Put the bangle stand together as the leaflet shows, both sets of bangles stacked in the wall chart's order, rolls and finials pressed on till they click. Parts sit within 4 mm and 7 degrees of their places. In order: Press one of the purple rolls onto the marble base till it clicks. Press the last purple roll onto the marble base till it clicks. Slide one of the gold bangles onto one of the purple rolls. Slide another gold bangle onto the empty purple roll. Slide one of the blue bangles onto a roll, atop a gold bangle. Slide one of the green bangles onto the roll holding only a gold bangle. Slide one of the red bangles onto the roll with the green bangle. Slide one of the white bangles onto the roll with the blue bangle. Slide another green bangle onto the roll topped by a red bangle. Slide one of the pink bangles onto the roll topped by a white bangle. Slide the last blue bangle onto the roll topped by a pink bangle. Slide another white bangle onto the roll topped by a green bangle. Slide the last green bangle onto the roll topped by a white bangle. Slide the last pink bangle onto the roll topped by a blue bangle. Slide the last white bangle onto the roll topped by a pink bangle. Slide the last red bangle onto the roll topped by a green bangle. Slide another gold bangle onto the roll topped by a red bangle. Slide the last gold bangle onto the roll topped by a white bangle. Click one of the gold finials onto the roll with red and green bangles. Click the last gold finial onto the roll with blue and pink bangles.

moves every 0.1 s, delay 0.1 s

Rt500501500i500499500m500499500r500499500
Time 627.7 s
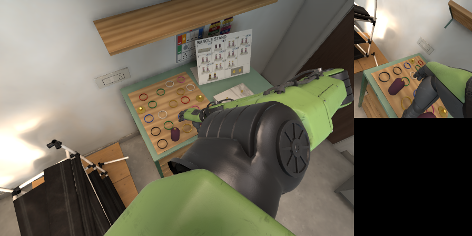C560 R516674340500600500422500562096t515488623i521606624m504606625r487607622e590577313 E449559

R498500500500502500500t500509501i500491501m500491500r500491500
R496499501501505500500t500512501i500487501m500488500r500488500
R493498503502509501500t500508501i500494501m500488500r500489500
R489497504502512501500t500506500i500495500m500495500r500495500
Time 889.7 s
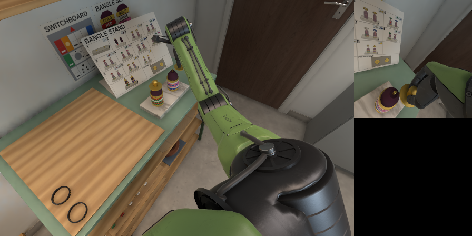C553 R504613411500600500523500597011t515534624i521561626m503558625r488554622e530599330 E463553

R495500500501498500500
R490501500501496500500t502513496i499487496m501496498
R488501500500495500500
R488501500500496500500
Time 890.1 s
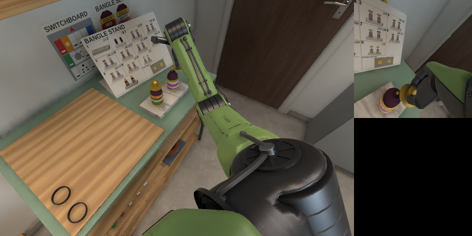C553 R501613411500600500519500598011t515533624i521561626m504558624r488554622e529600329 E463553

R487502500500495500500
R487503500500495500500
R489504500500496500500
R493505500
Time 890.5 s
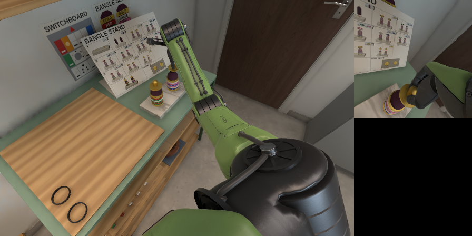C553 R496614411500600500512500599011t515533624i521560626m504558624r488554622e526600329 E463553

R496507500500499500500
R499508499
R500508499
R500508500
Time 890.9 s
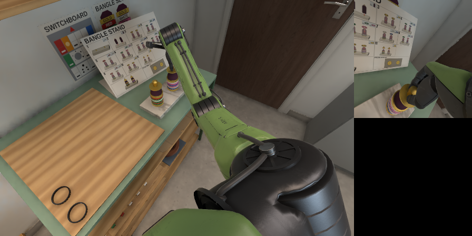C553 R494617411500600500511500599011t515533624i521561626m504558624r488554622e525601328 E463553

R500509500
R500508500
R500511499
R500513500
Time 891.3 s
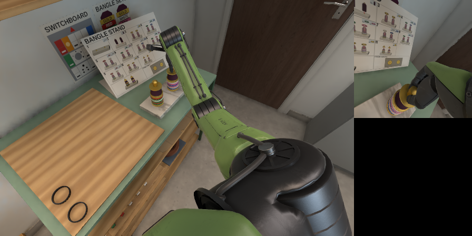C553 R494619412499600501511499599011t515533624i521560626m504558624r488554622e525602328 E463553

R500514500
R500512499
R500508500t502515495i500489496m500497499
R500503500
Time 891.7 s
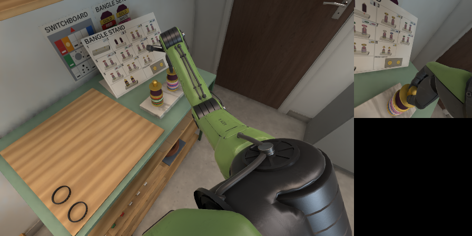C553 R494619412499600502511498599011t515533624i521560626m504558624r488554622e525602328 E463553

R500498499
R500493499
hold
R499493500
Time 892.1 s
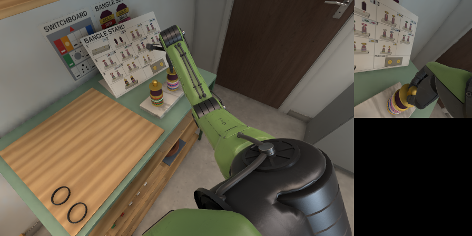C554 R495619410500600500511500599011t515533624i521561626m504558625r488554622e525602327 E463553

hold
R499493499
hold
Rt501511496i499491497m500497498
R499496499t500504499i500497499m500499499
R499499499t500499500i500501500m500501500r500501500
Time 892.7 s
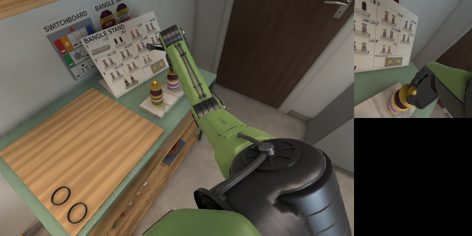C554 R495619410500600500511500599012t515533624i521561626m504558625r488554622e525602327 E463553

Rt500498500i500502500m500502500r500503500
R499500499t500497500i500503500m500504500r500504500
Rt500497500i500504500m500504500r500505500
R500502499t500489500i500512500m501511500r500514500
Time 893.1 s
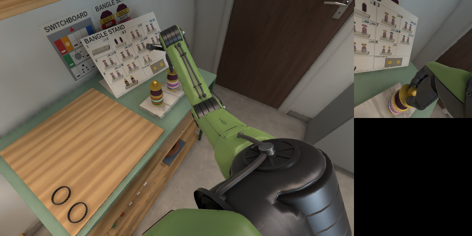C553 R494619411500600501511499599018t515529624i522564626m504562625r488557622e525602328 E463553

Rm500513500
Rt500493500m500509500r500510500
Ri499501499r500507500
hold
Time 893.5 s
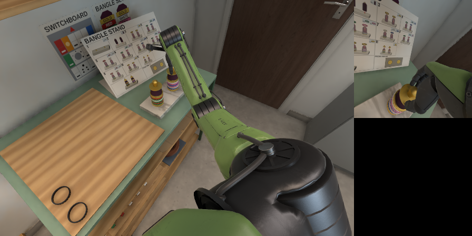C553 R494619411500600500511500599040t515519624i522575626m504574625r488570622e525602328 E463553

hold
R500501500
hold
hold
R500491499t500496500i500505500m500504500r500504500
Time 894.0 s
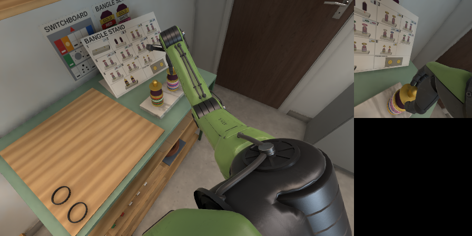C553 R494619411500600500511500599041t515519624i521574625m504575625r488575622e525602328 E463553

R501480499t500488500i500513500m500515500r500513500
R508470495502502500500t500480500i500520500m500521500r500520500
R518467489504505499500t500480500i500518500m500519500r500519500
R531476481507509499500i500511500
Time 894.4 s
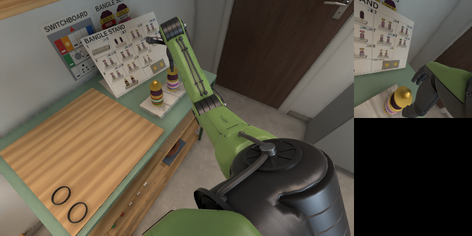C553 R497610409500600502513497599074t515503625i521592625m504593625r487592622e526600329 E463553

R541487475509512498500
R545494471510513497500
R545496470510513497500
R541496471509512497500
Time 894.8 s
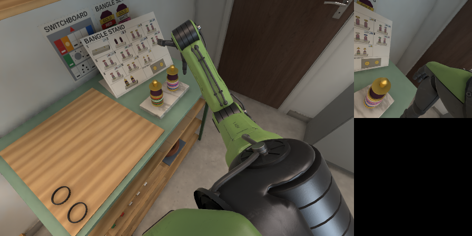C553 R514604399504599516529483594090t514494624i521599625m504600625r487599622e542604325 E463553

R537496473508511497500
R528498479506509498500
R518499487504506498500
R509499494502503499500
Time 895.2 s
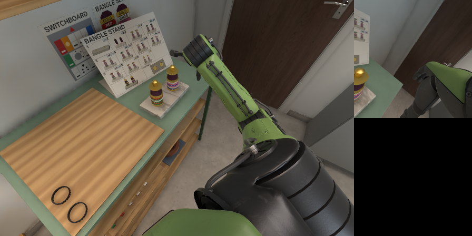C553 R528603389511596526542471586090t514494624i521599625m504600625r487599622e562604319 E463553

hold
hold
hold
hold
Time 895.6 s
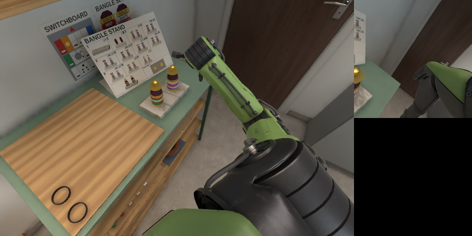C553 R530602389512595527543470585090t514494624i521599625m504600625r487599622e565603318 E463553

hold
hold
hold
hold
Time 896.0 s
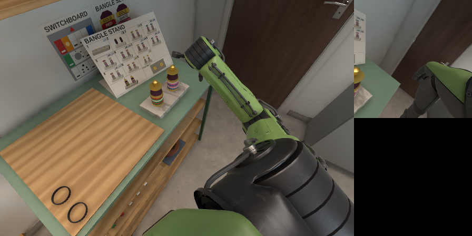C553 R530602389512595527543470585090t514494624i521599625m504600625r487599622e565603318 E463553

hold
hold
hold
hold
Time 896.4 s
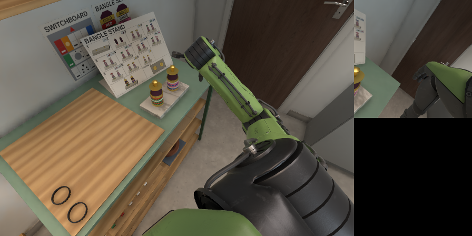C553 R530602389512595527543470585090t514494624i521599625m504600625r487599622e565603318 E463553

done
